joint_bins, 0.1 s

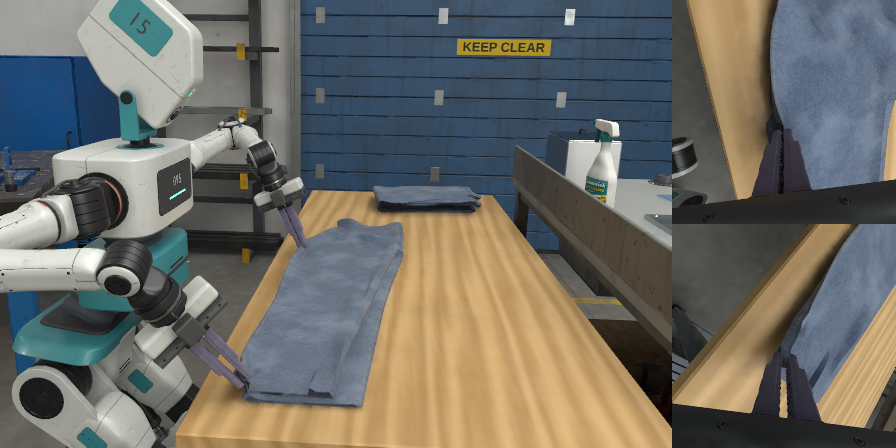R joints 98 109 -96 112 -69 62 -130, 397 -449 36, 49 37 -79, 63 48 62, 8. L joints 128 74 -122 142 -102 76 160, 385 272 37, 40 1 -91, 91 2 40, 2. Torso joints 215. Base. Camera 629 -1309 517, -9 96 -26, 99 10 1

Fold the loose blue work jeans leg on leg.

128 128 128 128 128 128 128 56 128 128 128 128 128 128 128 50 128 128 128 128
